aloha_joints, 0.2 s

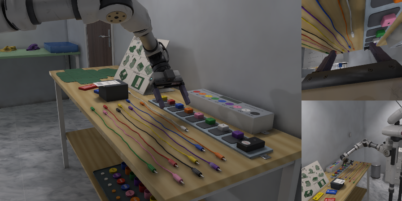R joints 12 100 -121 84 78 -97 -36, 804 74 85, 18 -68 -71, 96 26 -1, 94. Torso joints 682. Base. Camera 536 -773 368, 20 93 -30, 98 -21 0
[0.217, 1.753, -2.111, 1.463, 1.364, -1.699, -0.623, 0.86, 0.682, 0.000, 0.000, 0.000]

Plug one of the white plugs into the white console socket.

[0.224, 1.717, -2.132, 1.435, 1.331, -1.673, -0.621, 0.56, 0.682, 0.000, 0.000, 0.000]
